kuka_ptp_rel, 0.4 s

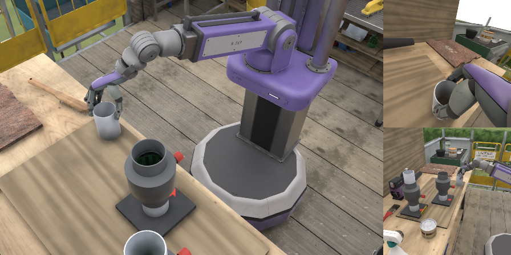R joints 16 105 22 -11 -61 56, 664 -178 1006, 41 23 -89, 48 -87 0, 59, tips 17 8 123, 21 81 123, 3 83 123, -13 79 119, -27 80 106. Torso joints 546. Base. Camera 1076 483 1779, -51 -42 -75, -63 77 0

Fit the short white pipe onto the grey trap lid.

PTP_REL {A1 -1.93, A2 6.69, A3 22.1, A4 -0.85, A5 -6.91, A6 0.55}
GRIP(43.9)
SET_thumb({thumb_x -0.5, thumb_y 3.1, thumb_z -2.4})
SET_index({index_x 0.7, index_y -1.2, index_z -1.1})
SET_middle({middle_x -0.3, middle_y -0.9, middle_z -1.0})
SET_ring({ring_x 0.6, ring_y -1.6, ring_z 0.1})
SET_little({little_x -0.1, little_y -3.7, little_z 1.1})
